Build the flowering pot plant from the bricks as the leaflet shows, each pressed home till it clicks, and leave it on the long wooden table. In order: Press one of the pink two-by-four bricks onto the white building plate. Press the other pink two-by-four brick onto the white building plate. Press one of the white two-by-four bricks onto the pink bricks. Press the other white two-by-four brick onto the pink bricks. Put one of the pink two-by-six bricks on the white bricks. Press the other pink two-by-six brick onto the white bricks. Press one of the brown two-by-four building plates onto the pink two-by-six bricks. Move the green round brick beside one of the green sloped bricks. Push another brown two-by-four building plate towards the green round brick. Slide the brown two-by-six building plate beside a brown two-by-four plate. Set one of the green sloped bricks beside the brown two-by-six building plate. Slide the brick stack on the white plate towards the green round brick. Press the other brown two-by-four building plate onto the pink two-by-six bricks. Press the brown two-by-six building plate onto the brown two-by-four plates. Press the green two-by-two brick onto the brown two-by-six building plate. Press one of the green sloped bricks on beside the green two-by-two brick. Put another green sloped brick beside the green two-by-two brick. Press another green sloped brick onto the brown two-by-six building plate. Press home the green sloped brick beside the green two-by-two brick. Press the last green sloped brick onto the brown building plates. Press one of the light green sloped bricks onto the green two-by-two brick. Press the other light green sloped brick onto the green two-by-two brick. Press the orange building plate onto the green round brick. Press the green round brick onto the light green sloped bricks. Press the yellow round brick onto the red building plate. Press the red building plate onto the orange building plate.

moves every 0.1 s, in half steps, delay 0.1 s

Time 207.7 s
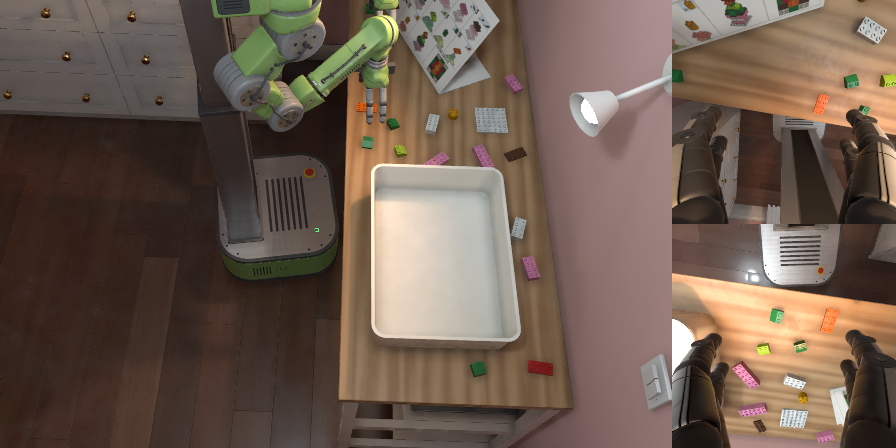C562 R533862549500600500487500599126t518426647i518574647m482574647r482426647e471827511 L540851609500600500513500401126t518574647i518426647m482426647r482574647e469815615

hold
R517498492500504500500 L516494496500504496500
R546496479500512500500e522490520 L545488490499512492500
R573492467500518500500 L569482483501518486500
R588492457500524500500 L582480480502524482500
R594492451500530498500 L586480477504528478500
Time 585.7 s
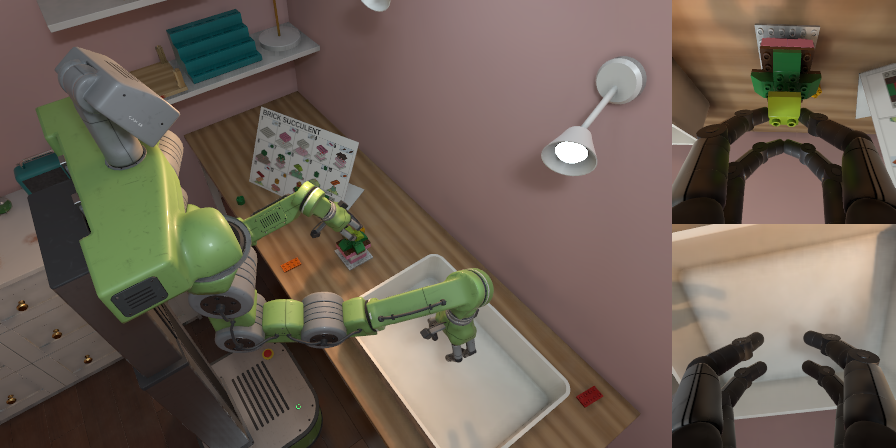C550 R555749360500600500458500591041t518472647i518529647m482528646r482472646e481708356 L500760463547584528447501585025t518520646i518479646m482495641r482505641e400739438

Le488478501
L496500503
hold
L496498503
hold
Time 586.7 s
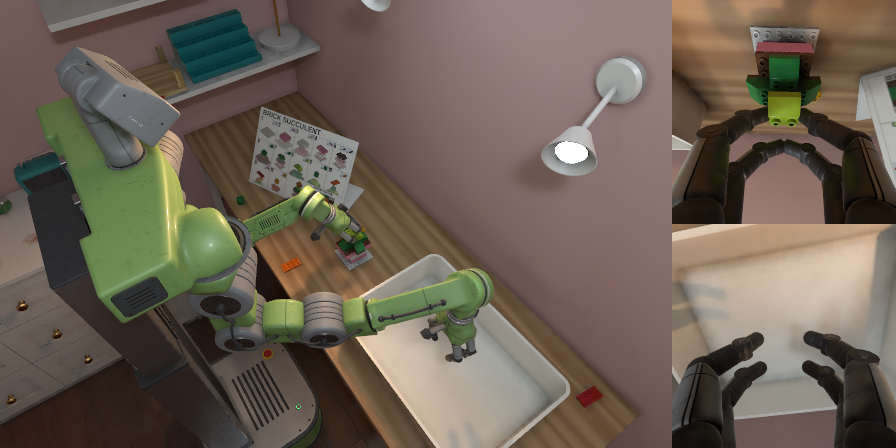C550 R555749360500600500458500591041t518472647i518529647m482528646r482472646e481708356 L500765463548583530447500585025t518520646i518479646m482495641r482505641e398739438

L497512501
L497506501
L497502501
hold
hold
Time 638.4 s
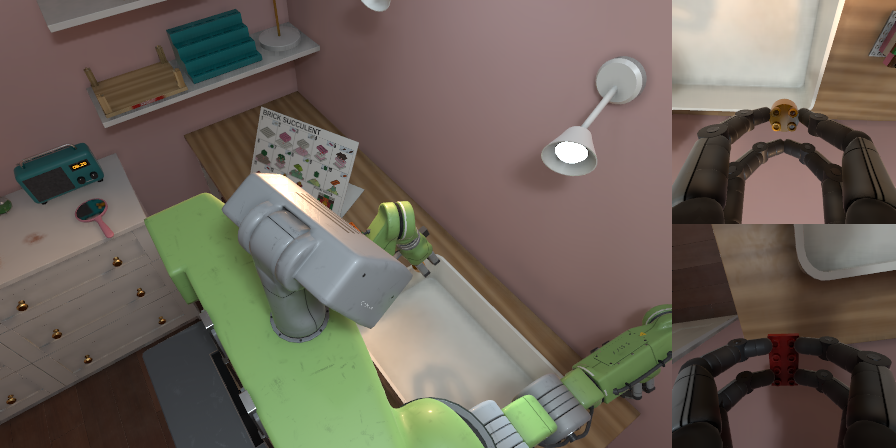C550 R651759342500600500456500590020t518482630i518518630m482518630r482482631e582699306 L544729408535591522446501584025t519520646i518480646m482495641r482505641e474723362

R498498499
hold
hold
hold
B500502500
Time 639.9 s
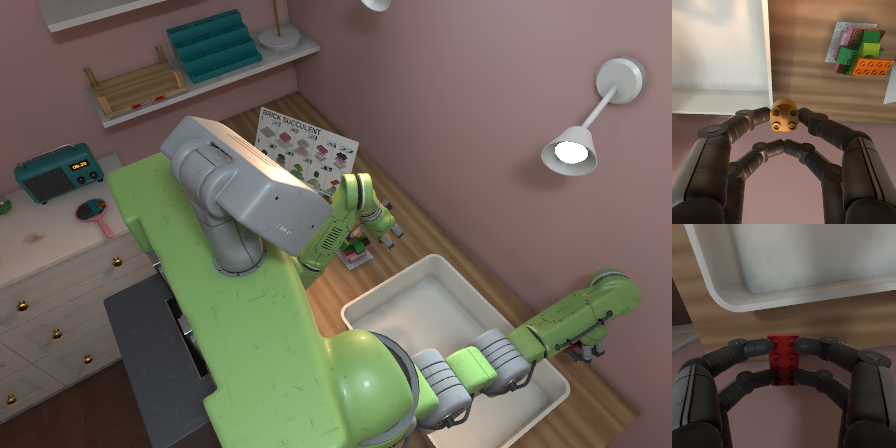C550 R629759365500600500456500590020t518482630i518518630m482518630r482482630e559697329 L522728431535591522446500584025t519520646i518480646m482495641r482505641e451722385

B487566501
B487566501
B487566500
B487565500
B488562500
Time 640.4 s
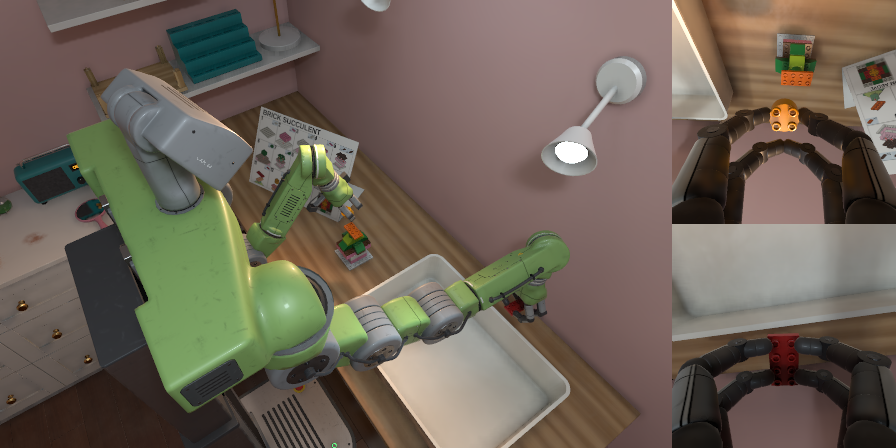C550 R603758391500600500456500590020t518482630i518518630m482518630r482482630e535697355 L496728457535591522445501584025t519520646i518480646m482495641r482505641e426722411

B489558501
B489553501
B490547500
B492541500
B494534500
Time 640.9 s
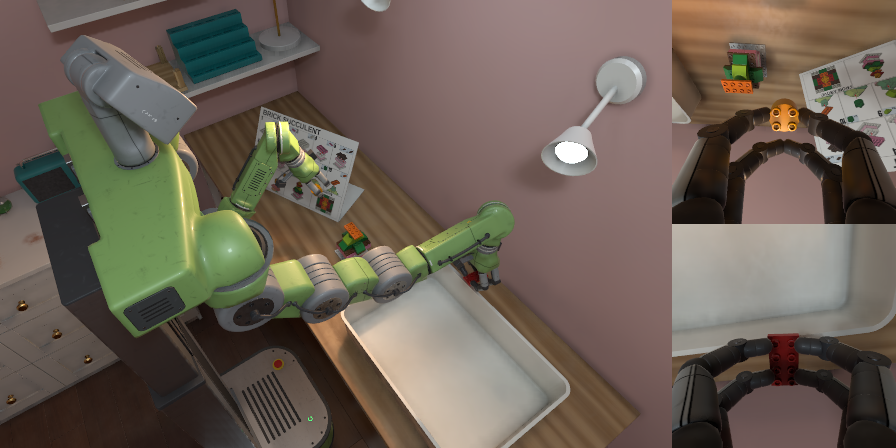C550 R582758414500600500456501590020t518482630i518518630m482518630r482482630e513697377 L474728480535591522445501584025t519520646i518480646m482495641r482505641e404722433

B495526500
B496517500
B498509501
hold
hold
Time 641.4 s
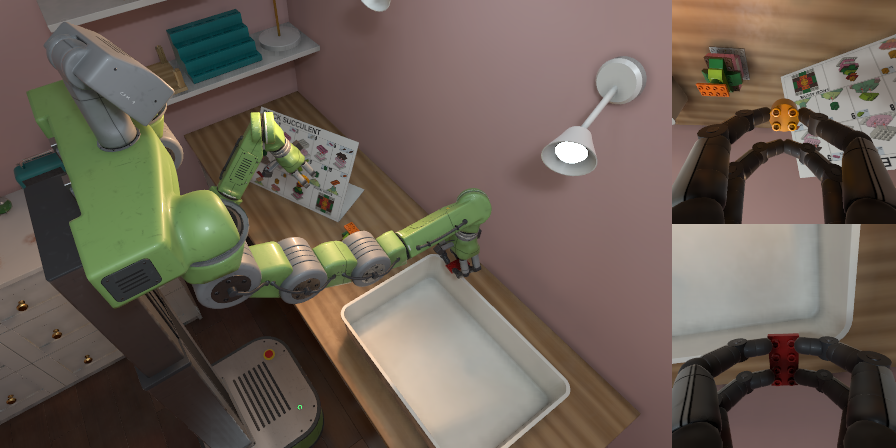C550 R573758423500600500456500590020t518482630i518518630m482518630r482482630e504697386 L465728489535591522445501584025t519520646i518480646m482495641r482505641e395722442

Rt500501500 Lt499473488i501540477
Li501540477
Li501540477
Li501540477
Li501540477
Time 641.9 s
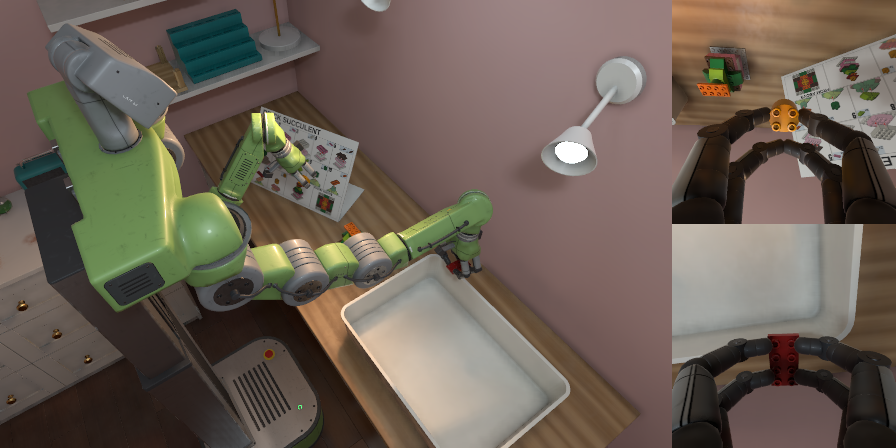C550 R573759422500600500456500590020t518482630i518518630m482518630r482482631e504697387 L466728488535591523445500584025t518520646i518480646m482495641r482505641e395722442

Li501540477
Li501540477
Li501540477
R480496507 Li501540477
R452494522500498500500 Li501540477
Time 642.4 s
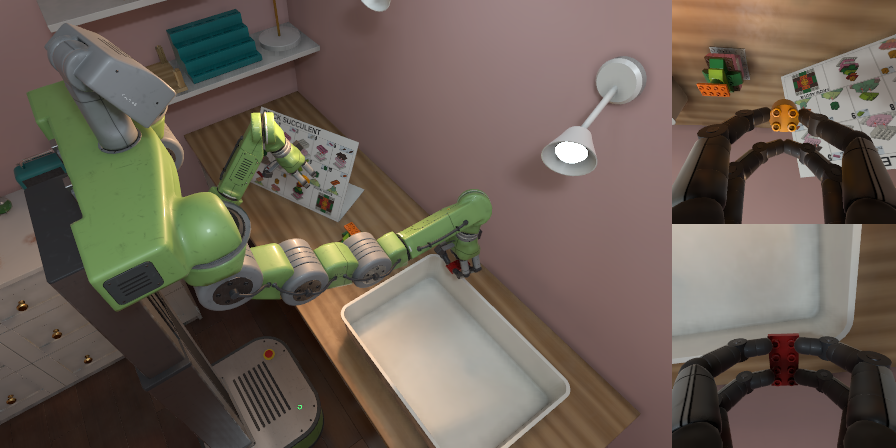C550 R573759422500600500456500590020t518482630i518518630m482518630r482482631e504697387 L465728488535591522445501584025t518520646i518480646m482495641r482505641e395722442

R424494536m500496499r500504498 Li501540477
R407492545500496500500i500497499r500505498 Li501540477
R398492550t500502499m500495498 Li501540477
R397492551499496502500i500496499 Li501540477
R399492552498494504500 Li501540477
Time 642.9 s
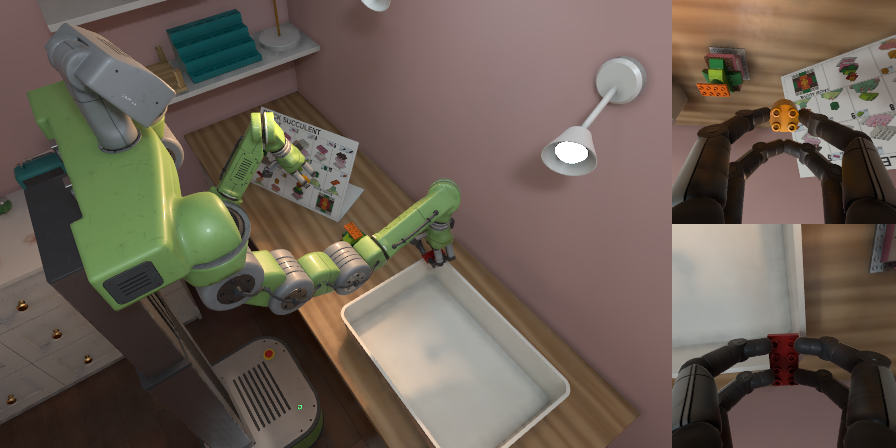C550 R554757433501600500454500589020t518482630i518517630m482518631r482482630e491708388 L465728488535591522445501584025t518520646i518480646m482495641r482505641e395722442

R399492552
R399492552499496502500r500505497
R397492551501494503500
R397492551501494503500
R397494551499496502500
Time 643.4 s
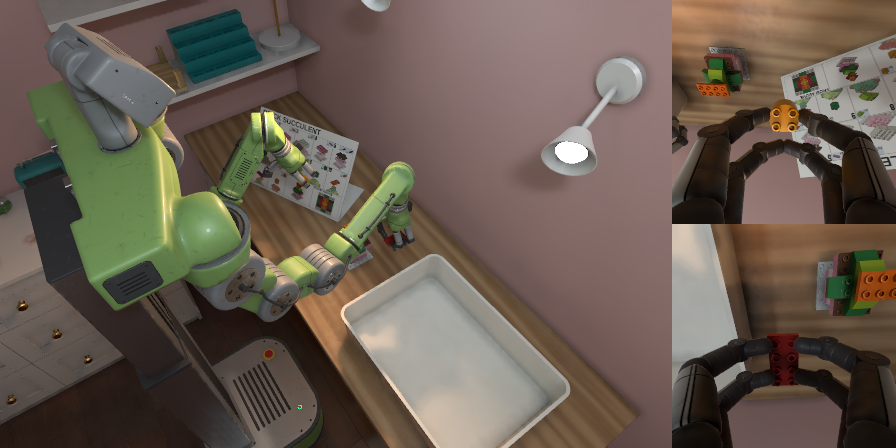C550 R524755448500600500449500586019t518482630i518517631m482518631r482482630e474714393 L465728488535591522445501584025t518520646i518480646m482495641r482505641e395722442

R401500549499496502500
R407504545i500497498r500505498
R425512537501498503500
R448520524t500501499i500498499m500496498r500504499
R473518513
